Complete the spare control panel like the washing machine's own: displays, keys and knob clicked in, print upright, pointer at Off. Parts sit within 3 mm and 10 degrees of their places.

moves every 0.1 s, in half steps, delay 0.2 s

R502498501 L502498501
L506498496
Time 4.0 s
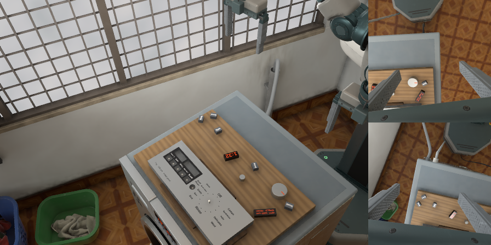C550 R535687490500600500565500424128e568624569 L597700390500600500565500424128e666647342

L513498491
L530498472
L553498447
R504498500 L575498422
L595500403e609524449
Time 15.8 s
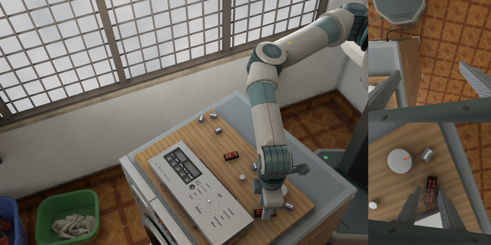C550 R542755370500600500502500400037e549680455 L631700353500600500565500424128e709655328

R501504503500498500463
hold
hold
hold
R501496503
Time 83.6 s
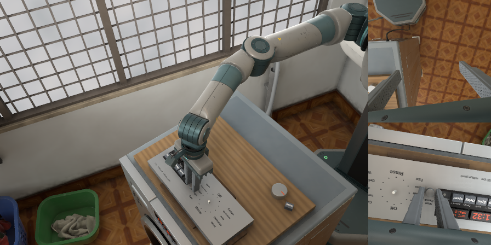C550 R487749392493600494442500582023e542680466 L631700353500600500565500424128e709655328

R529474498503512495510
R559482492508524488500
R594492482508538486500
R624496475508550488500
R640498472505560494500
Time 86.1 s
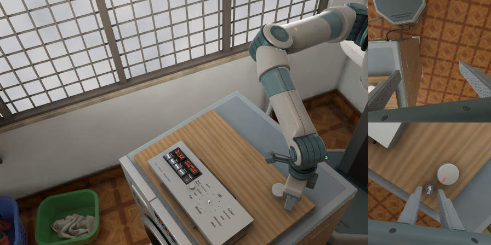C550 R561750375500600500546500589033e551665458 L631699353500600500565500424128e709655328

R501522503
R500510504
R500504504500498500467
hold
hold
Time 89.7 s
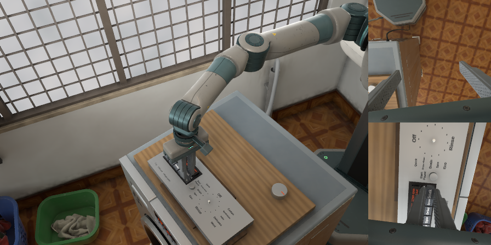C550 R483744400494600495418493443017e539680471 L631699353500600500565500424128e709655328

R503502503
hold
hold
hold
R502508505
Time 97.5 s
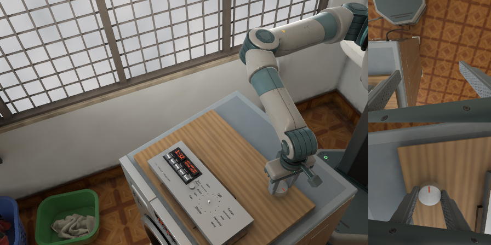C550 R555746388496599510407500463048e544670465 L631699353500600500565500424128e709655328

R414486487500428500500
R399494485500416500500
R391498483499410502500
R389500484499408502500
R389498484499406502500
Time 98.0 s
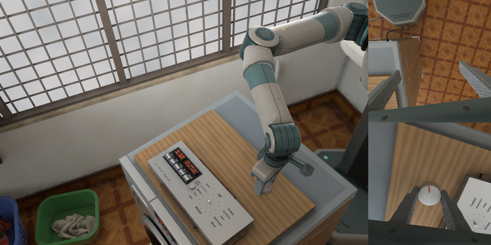C550 R538742384493599508436501423048e544671465 L631700353500600500565500424128e709655328

R389498482497406501500
R389498482497404501500
R392500481497406501500
R397502484498410504500
R408504484498420504500
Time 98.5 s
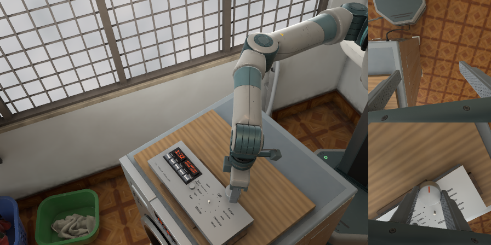C550 R512742380491600500507500400048e545676462 L631699353500600500565500424128e709655328

R433506489498440504500
R459504494499462502500
R480502500
R494500504499492502500
hold
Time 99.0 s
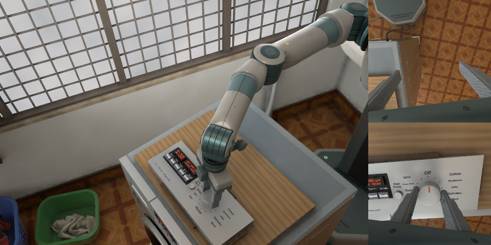C550 R500743378491599496540500408048e549680455 L631700353500600500565500424128e709655328

hold
hold
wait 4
R505498504
hold
hold
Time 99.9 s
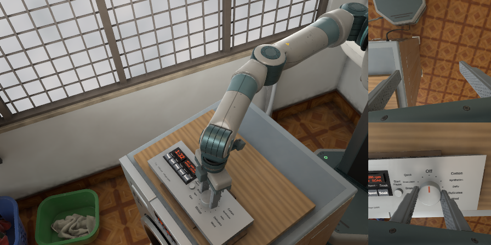C550 R500744378490599496541500409048e549680455 L631699353500600500565500424128e709655328

hold
R501502507
R501504507
R501508507
R502510505
R502514505
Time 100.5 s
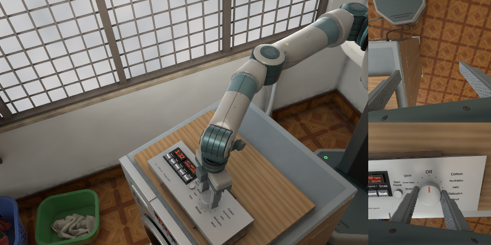C550 R500745378490599496541500409048e549681456 L631699353500600500565500424128e709655328

R502516505
R502518505
R502520505
R502520505
R502520505
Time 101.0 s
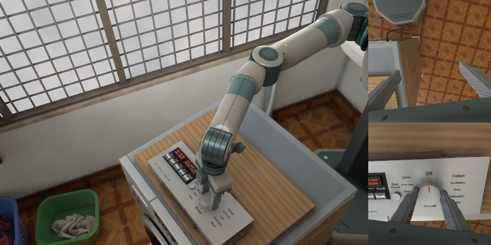C550 R500748378490599495541500409048e548682456 L631699353500600500565500424128e709655328

R502522505
R502524505
hold
R502520505
R502514505
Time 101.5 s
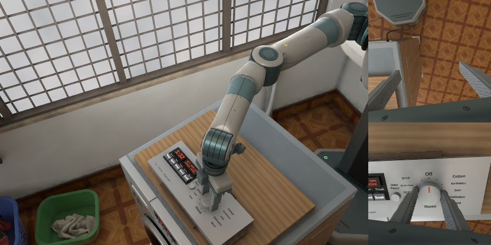C550 R500748378489599495541500409048e548683457 L632699353500600500565500424128e709655328

R502506505
R502498505
R502494505
R502492505
hold
hold
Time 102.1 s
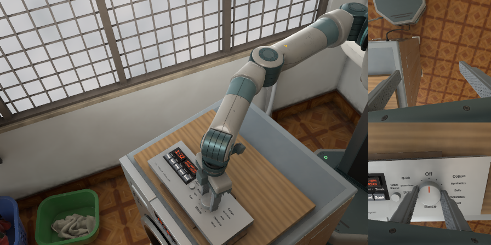C550 R500748378490599496541500409048e548683456 L631700353500600500565500424128e709655328

R502492505500500500510
R502492505500500500506
hold
hold
R502492505498500499500
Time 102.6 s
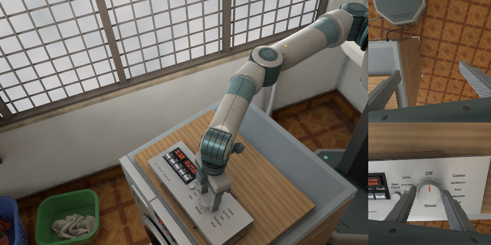C550 R500747378490599495541500409054e548682456 L632699353500600500565500424128e709655328

R502474505495500496500
R502444510494500495500
R505414513
R508390526499500497540
R514380542504500495540
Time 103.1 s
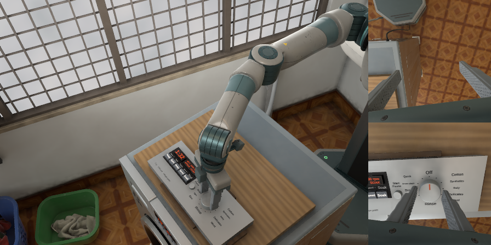C550 R500742378492599493541497409054e547678458 L631700353500600500565500424128e709655328

R515380558508500493540
R517392567509500489534
R516416565509500489500
R513442552509498491500
R510468535
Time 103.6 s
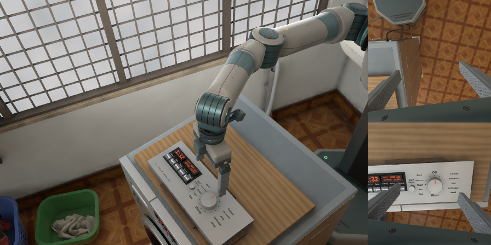C550 R502718387497600497541498409128e547666463 L632699353500600500565500424128e709655328

R504484520503500497500
hold
hold
hold
hold
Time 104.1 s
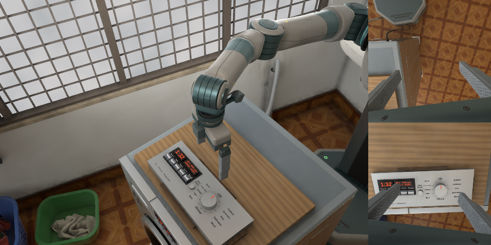C550 R504712392500600500541500409128e547663464 L631699353500600500565500424128e709655328

hold
R501500507
hold
hold
hold
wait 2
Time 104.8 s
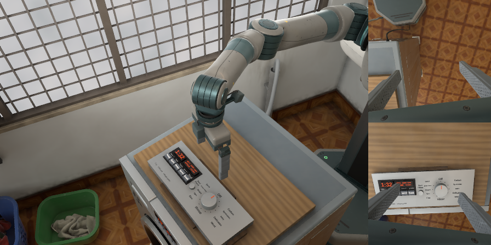C550 R503713393500600500541500409128e546663465 L631699353500600500565500424128e709655328

hold
hold
hold
hold
hold
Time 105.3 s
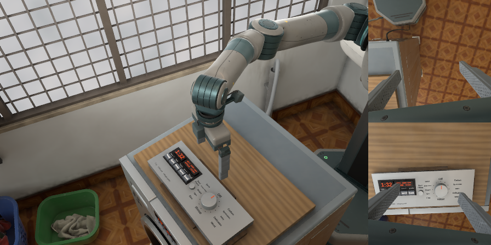C550 R503713393500600500541500409128e546663465 L631699353500600500565500424128e709655328

hold
hold
hold
hold
hold
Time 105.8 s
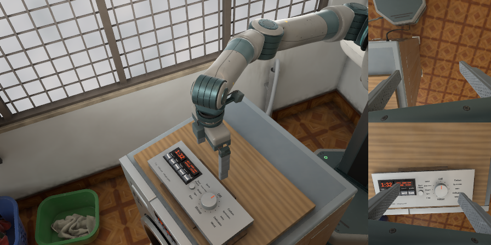C550 R503713393500600500541500409128e546663465 L631699353500600500565500424128e709655328

done
